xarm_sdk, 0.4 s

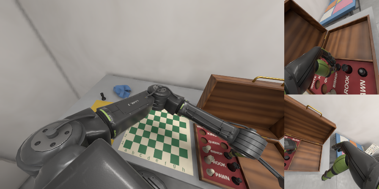R 411 -396 350, 0 0 -100, 100 0 0, 96, tips 15 -12 123, 21 106 124, 4 106 125, -13 107 122, -28 104 102. L 436 -198 59, 3 -2 -100, -84 54 -4, 7, tips 15 -33 124, 24 -55 125, 6 -56 125, -10 -43 56, -22 -42 51. Base. Head 37 43. Camera 88 47 538, 58 44 -68, 60 -80 0
right.set_servo_cartesian([411.5, -396.2, 349.9, -179.9, -0.1, 90.0])
right.set_gripper_position(850)
right.move_thumb(14.9, -12.0, 123.1)
right.move_index(21.1, 105.6, 124.2)
right.move_middle(3.9, 106.3, 125.3)
right.move_ring(-12.6, 106.7, 121.6)
right.move_little(-28.1, 104.4, 102.2)
left.set_servo_cartesian([435.6, -198.4, 58.9, -177.9, 0.3, -122.7])
left.set_gripper_position(60)
left.move_thumb(15.3, -33.5, 123.6)
left.move_index(24.2, -54.5, 125.2)
left.move_middle(6.2, -55.9, 125.3)
left.move_ring(-9.8, -43.1, 56.1)
left.move_little(-22.1, -41.7, 50.7)
base.move(0.0, 0.0, 0.0)
head.move(37.1, 43.1)

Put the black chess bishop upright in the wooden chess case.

right.set_servo_cartesian([411.5, -396.2, 349.8, -179.9, -0.1, 90.0])
left.set_servo_cartesian([436.7, -198.0, 54.7, -177.9, 0.3, -122.7])
left.set_gripper_position(0)
left.move_thumb(16.5, -40.5, 121.5)
left.move_index(22.9, -52.1, 124.3)
left.move_middle(6.5, -52.3, 123.1)
left.move_ring(-10.0, -43.0, 56.5)
left.move_little(-21.8, -41.7, 50.6)
base.move(0.0, -0.1, 0.0)
